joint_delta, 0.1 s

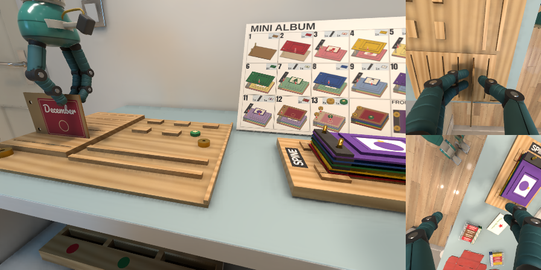R joints 106 74 -67 116 106 -95 27, 422 -194 1030, 0 0 -100, 75 66 0, 114, tips 0 -66 145, 12 65 147, -12 65 147. L joints 67 114 -54 116 108 -77 39, 368 451 964, 0 -1 -100, -96 -27 0, 16, tips 0 17 146, 12 -16 147, -12 -16 147. Torso joints 442. Base. Head 30 21. Camera 185 46 1020, 81 47 -36, 50 -87 0

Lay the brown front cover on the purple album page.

R500500500500500500500501t500500500i500500500m500500500 L500500500500500500500489t500494500i500506500m500505500 B500500500 E500500
